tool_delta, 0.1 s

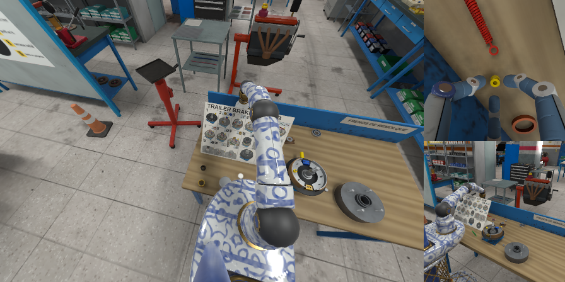R 191 747 648, 1 100 2, -96 1 -28, 30, tips 0 -23 147, 21 12 146, -20 11 146. Base. Head 14 59. Camera 1599, 0 85 52, 100 0 0

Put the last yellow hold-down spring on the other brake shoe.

R500500513499501500499i500500500m501499500 B500500500
